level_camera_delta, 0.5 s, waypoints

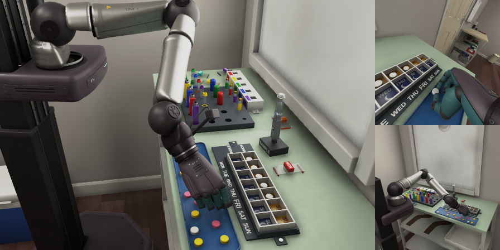R 73 551 567, 31 95 10, 44 -5 -90, 4, tips 18 32 107, 18 59 108, 7 44 71, -10 40 63, -21 39 57. Base. Camera 571, 0 51 86, 100 1 0

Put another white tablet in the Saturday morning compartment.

R610480485469453538496t500502499i501496498m500500496r500501496l500501497 B500500500
